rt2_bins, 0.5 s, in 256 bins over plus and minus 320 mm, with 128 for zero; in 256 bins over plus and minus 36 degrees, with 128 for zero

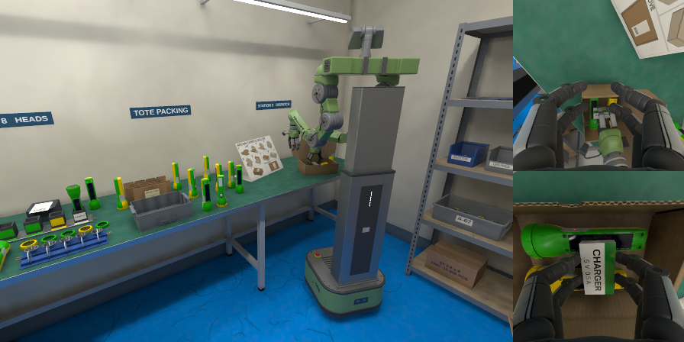R 475 38 67, 0 1 -100, 2 100 1, 45, tips 18 -31 146, 18 30 146, -18 30 146, -18 -30 146. L 434 238 220, 13 -10 -99, 99 -3 14, 34, tips 19 25 146, 18 -25 147, -18 -25 147, -18 25 146. Base. Camera -1294 912 654, 93 -21 -32, -22 -98 -1

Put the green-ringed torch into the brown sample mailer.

0 128 127 128 128 128 128 195 128 128 128 128 128 128 128 128 128 128 128 128 128 128 128 128 128 128 186 128 128 128 128 128 128 128 128 128 128 128 128 128 128 128
